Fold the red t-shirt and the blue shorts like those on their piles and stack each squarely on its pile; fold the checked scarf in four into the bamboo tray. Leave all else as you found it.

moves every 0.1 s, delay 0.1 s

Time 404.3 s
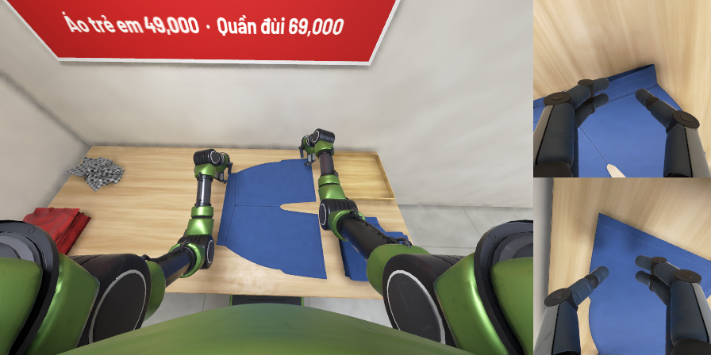C558 R551696398500600500544500410034t500474645i512525646m488525647e556637295 L446696370500600500541500591034t500526646i512475647m488475647e443651268 E500557

hold
hold
hold
hold
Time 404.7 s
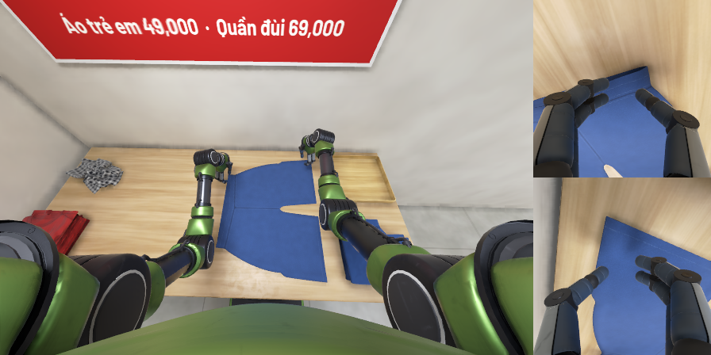C558 R551695398500600500544500410034t500474645i512525646m488525647e556637296 L446696371500600500541500591034t500526646i512475647m488475647e443651269 E500557

hold
hold
hold
hold
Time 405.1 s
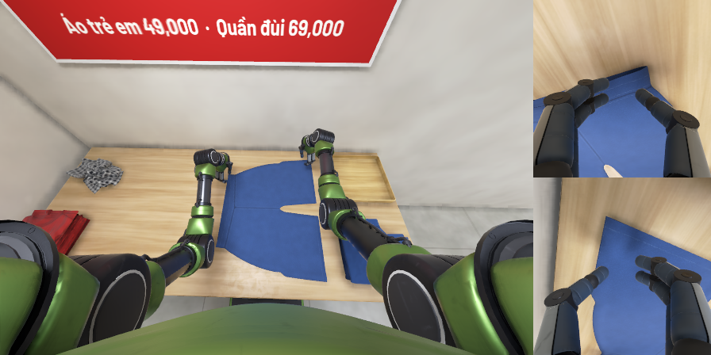C558 R551696399500600500544500410034t500474645i512525646m488525647e556637296 L446696371500600500541500591034t500526646i512475647m488475647e443651269 E500557

hold
R501501500 L503501501
R503503502 L506503504
R505507504500501500500 L510506508500499500500
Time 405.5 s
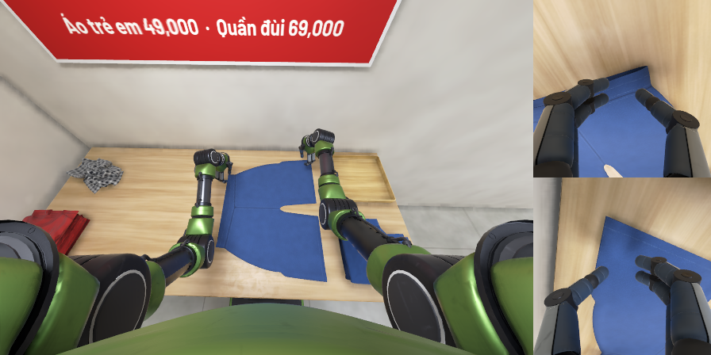C558 R551696399500600500544500410034t500474645i512525646m488525647e556637296 L446696371500600500541500591034t500526646i512475647m488475647e443651269 E500557

R507510505500502500500 L513510509
R507515505 L513514509500498500500
R506518505501503500500 L511517507
R504519503 L508518505501498500500
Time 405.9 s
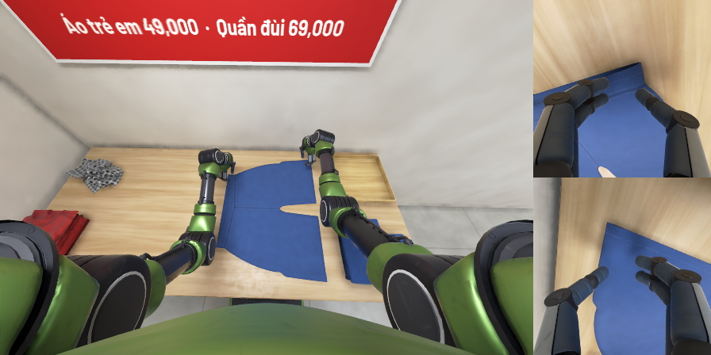C558 R552699400500600500543499410034t500474645i512525646m488525647e557635298 L449699374500600500540500592034t500526646i512475647m488475647e444650271 E500557

R502519501 L504518502
R501516499 L501516500
R500512499 L500513499
R500507499 L500508499
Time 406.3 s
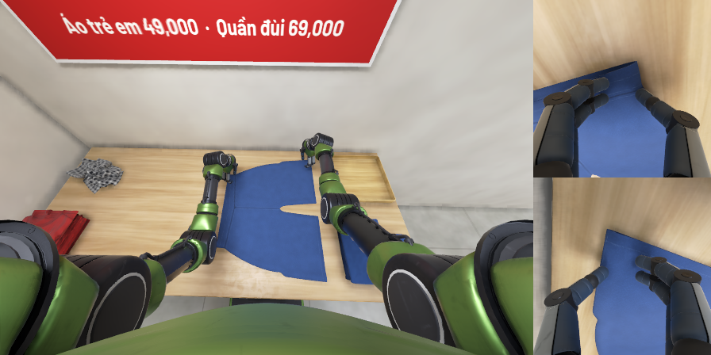C558 R553705401500600500541500409034t500474645i512525646m488525647e557634300 L451705375500600500539500592034t500526646i512475647m488475647e444650272 E500557

hold
R500501499
hold
hold
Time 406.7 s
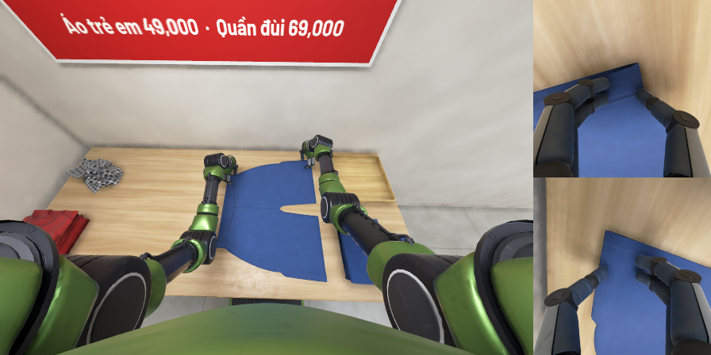C558 R553707401500600500541500409034t500474645i512525646m488525647e557634300 L451707375500600500538500592034t500526646i512475647m488475647e444650272 E500557

hold
L500500499
R500501499 L500501499
R500502499 L500503499
R500503499 L500504499
R500503499 L500504499
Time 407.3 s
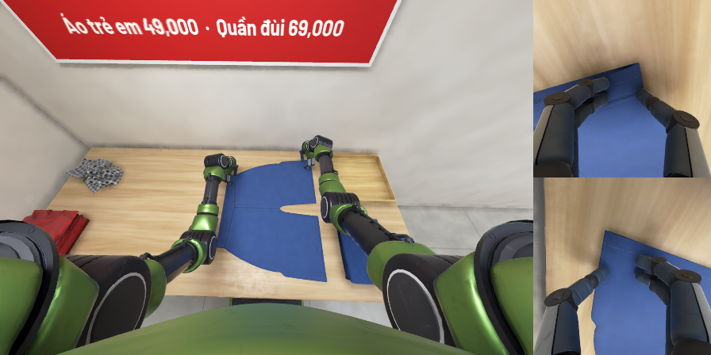C558 R553708401500600500541500409034t500474645i512525646m488525647e557634300 L451708375500600500539500592034t500526646i512475646m488475647e444650272 E500557

R500503499 L500504499
R500503499
R500504499
Rt500504499i500498500m500497499 L500503499t500495499i500503500m500503500
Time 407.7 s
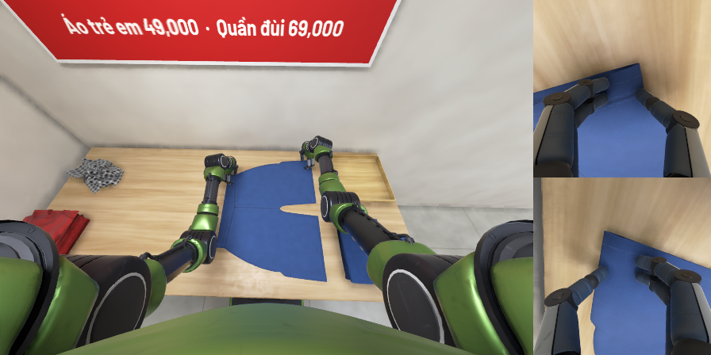C558 R553709402500600500541500409034t500474645i512525646m488525646e557633301 L451708376500600500539500592034t500526646i512475646m488475646e444650273 E500557

Rt500514495i500490497m500489497 Lt500484495i500512497m500512497
Rt500524490i500482494m500481494 Lt500474489i500520494m500520494
Rt500524489i500480493m500480493 Lt500475489i500521493m500521493
Rt500520491i500482494m500482494 Lt500481491i500517494m500517494
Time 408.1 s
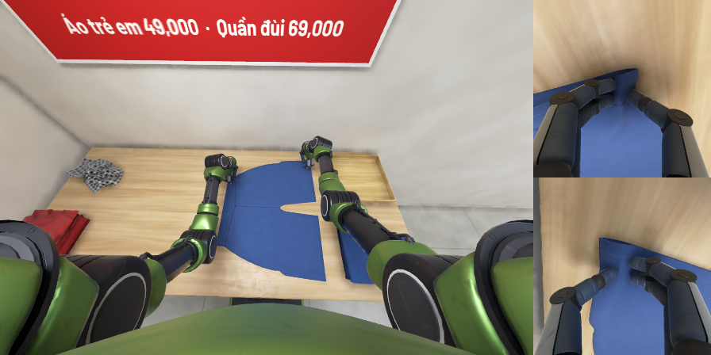C558 R553709402500600500541500409007t500490639i512514643m488513643e557633302 L451708376500600500539500592005t500509640i512487643m488487643e444650273 E500557

R500500498t500508498i500491498m500491498 L499501499t500493498i500508498m500508498
R500500498t500501503i500497501m500496501 Lt500498501i500504500m500504500
R500501498t500495505i500502503m500500502 L500502499t500502503i500500501m500501501
R500502499t500494505i500503503m500501502 Lt500503503i500499501m500499501
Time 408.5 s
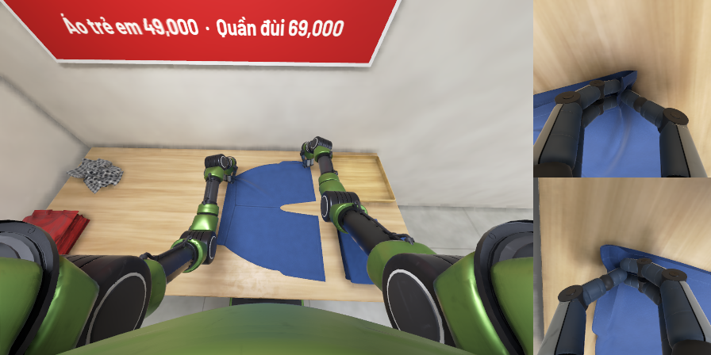C558 R553710402500600500541500409000t500497638i512507642m488507643e557633301 L451708376500600500539500592001t500507640i512490643m488489643e444650273 E500557

R499503499t500493505i500503503m500502502 L500503499t500504503i500498502m500498502
Rt500494504i500504502m500503502 Lt500504502i500497502
Rt500495503i500504502m500503502 Lt500504502m500497502
Rt500495502i500504502m500503502 Li500497502
Rt500493502i500506502m500506502 Lt500505502i500495502m500495502
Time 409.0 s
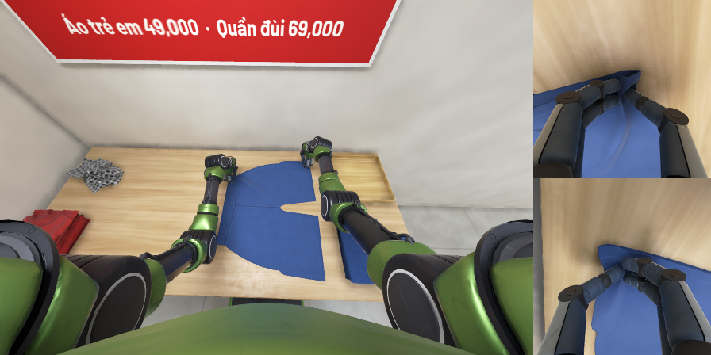C558 R553709402500600501541501409000t500492642i512508644m488508644e557633302 L451708376500600501539499592005t500511643i512489644m488489644e444650273 E500557

Rt500490503i500509502m500509502 Lt500507502i500494502m500494502
R500503498t500489503i500509502m500510502 Lt500507502i500494502m500494502
Rt500489503i500509502m500510502 Lt500507502i500493502m500493502
Rt500491503i500508503m500509503 Lt500506502i500493502m500493502
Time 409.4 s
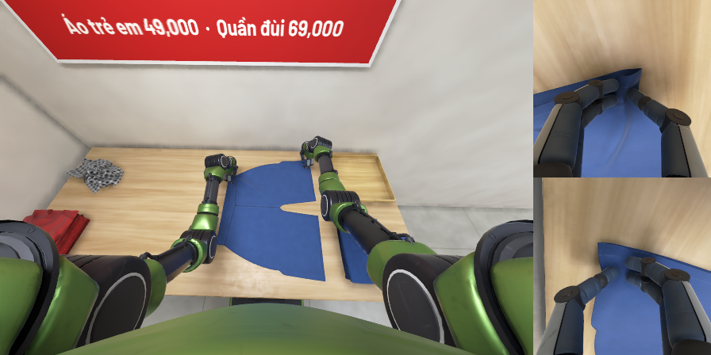C558 R553709403500600501541501409011t500486644i512513645m488513645e557633302 L451708377500600501539499592011t500515644i512487645m488487645e444650273 E500557

Rt500500501i500501501m500501501 L499504498t500500501i500499501m500499501
Rt500511496i500493498m500493498 Lt500490496i500507498m500507498
R500504497t500520491i500485495m500485495 L499503498t500480491i500515495m500515495
Rt500522488i500483493m500483493 Lt500477488i500518493m500518493
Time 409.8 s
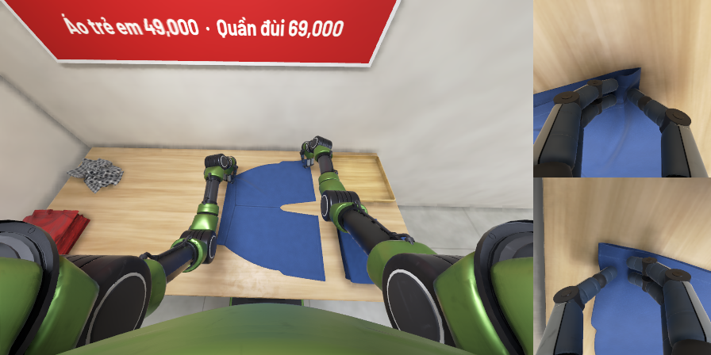C558 R553709402500600501541501409007t500488643i512512645m488512644e557633302 L451708376500600501539499592007t500512643i512488645m488488645e444650273 E500557

Rt500520489i500483493m500483493 L500502499t500479488i500518492m500518492
Rt500514493i500487495 Lt500481490
Rt500514493i500487494m500485493 Lt500480489i500517492m500518492
R500502499t500514492i500487494m500484493 L500503499
Lt500480488i500518491
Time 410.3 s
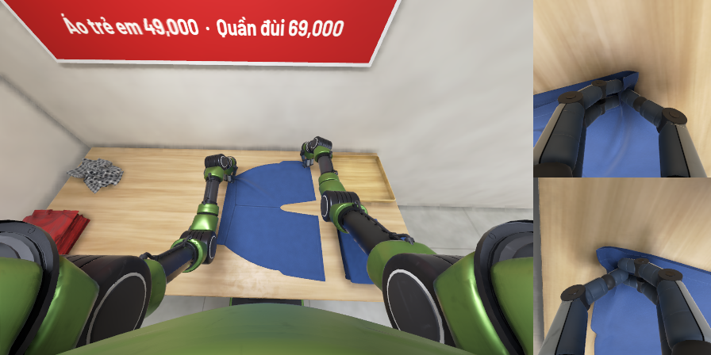C558 R553710402500600500541500409000t500499638i512503642m488506643e557633302 L451708376500600501539499592000t500507641i512492644m488491644e444650273 E500557

Rt500513493m500485493
R500503499t500512494i500489495m500486494
Rt500511495m500487495
Rt500515491i500487493m500484492
Rt500516490i500485492m500482491 Lm500518491
hold
R500503499
Rt500516490
L500502499
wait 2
R500498497 L500499498
R500492495501500500500 L500495497501500500500
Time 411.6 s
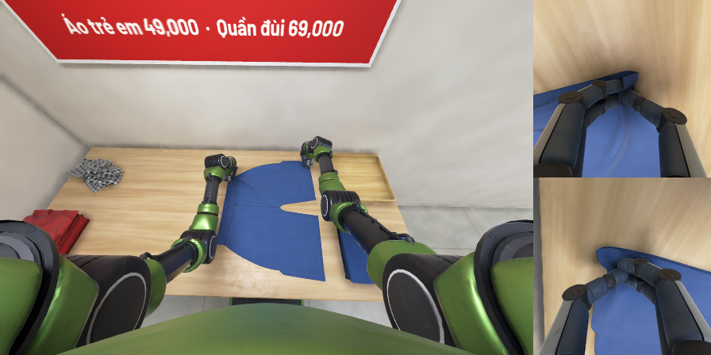C558 R553709402500600500541500409000t500500639i512503643m488506643e557633302 L451708376500600500539499592000t500507641i512492644m488491644e444650273 E500557

R499484492502500500500 L501489495502500500500
R499475488503500500500 L501483494503500500500i500517492
R499468482505500500500 L501480491504501500500
R499465477506500500500 L501481489505501500500i500517492m500518492
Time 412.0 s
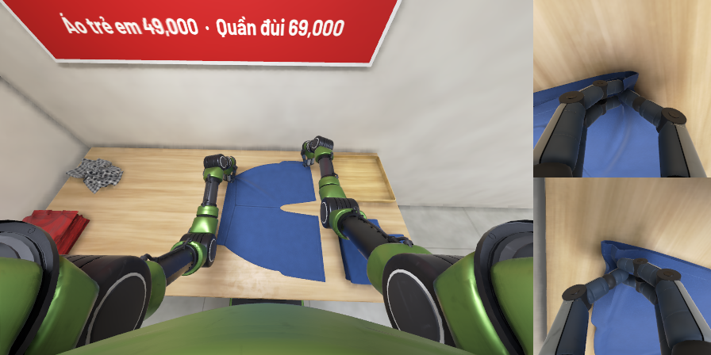C558 R553704399500600503541502409000t500500639i512503643m488505644e557636296 L451705374500600502539498592000t500506641i512493643m488492644e444651270 E500557

R499465473506500500500 L501484488505500500500
R498466470506500500500 L501485488505500500500
R498467468507500500500t500517490 L501487487505500500500t500480488
R498467466507500500500 L501487486505500500500t500479488m500517491
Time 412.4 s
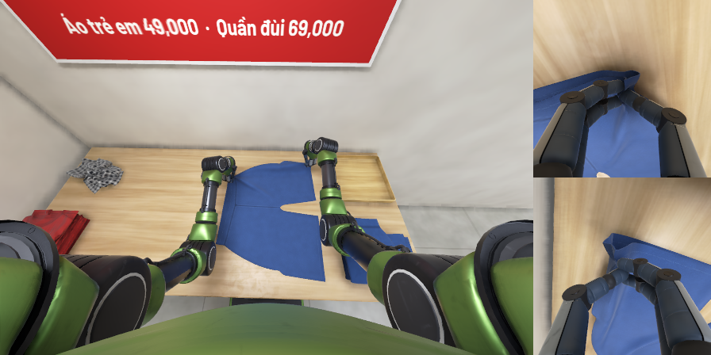C558 R553694392500600510541509409000t500500639i512503643m488505644e557644285 L452700371500600508539493592000t500506641i512494643m488494644e444653265 E500557

R498468465507500500500i500485492 L500487485505500500500i500517491
R499468465507500500500m500482490 L500487485506500500500
R499469465507500500500i500484492 L500486485506500500500
R500469465507500500500t500517489 L500486485506500500500i500518491
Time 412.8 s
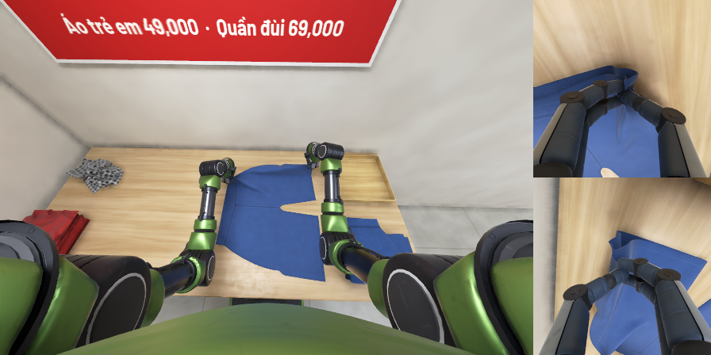C558 R552683381500598518541517410000t500500639i512503643m488505644e556650273 L452696367500599514539487591000t500506641i512493644m488494644e444654258 E500557

R500470465508500500500 L500484485505500500500
R500470465508500500500m500484492 L500484485505500500500
R499470464508500500500 L500484484505500500500
R499475469507500500500t500492507i500502504m500503504 L500486486505500500500
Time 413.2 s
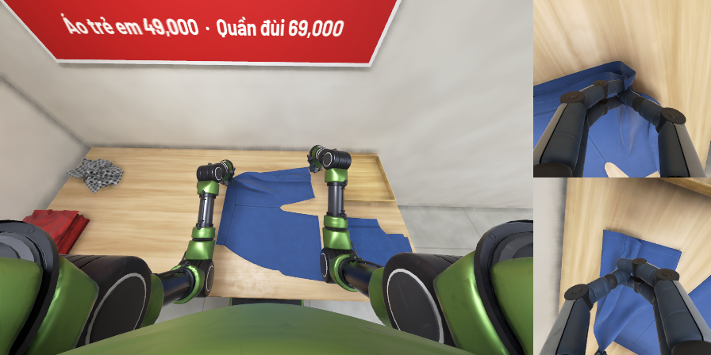C558 R553674371500596527541525412000t500502639i512502643m488502643e556654261 L452691363500598520539482590000t500506641i512493644m488494644e444656252 E500557

R499484479m500502504 L500491490
Rt500494506i500502503
Rt500503499i500494497m500494497 L500498498
R500499499i500494497m500494497
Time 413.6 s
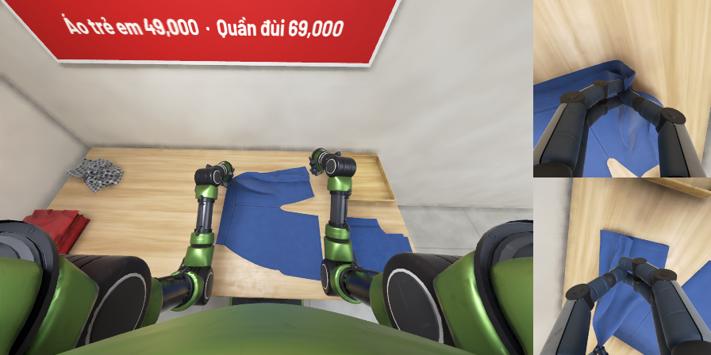C558 R553669365500595532541529413000t500498644i512504647m488504647e556656253 L452688361500597524539478590000t500506641i512493644m488494644e444656247 E500557

Rt500498501i500499499m500498499
hold
hold
Rt500497501m500499499
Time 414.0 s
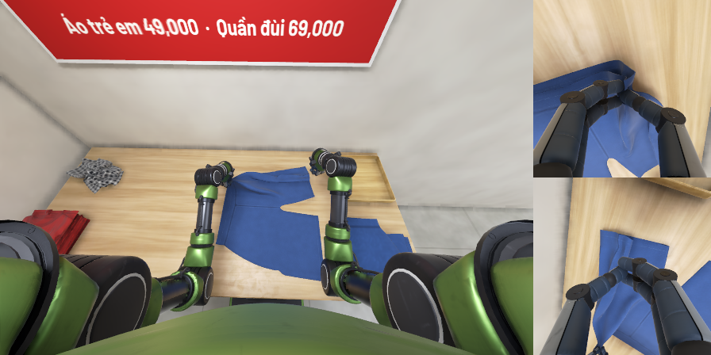C558 R553669364500595532541529413000t500498643i512504646m488504647e556656253 L452688360500597523539478590000t500506641i512493644m488494644e444656247 E500557

hold
hold
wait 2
R499502504499500500500t500495501i500502500m500502500
R498505509498500500500t500486502i500511501m500511501
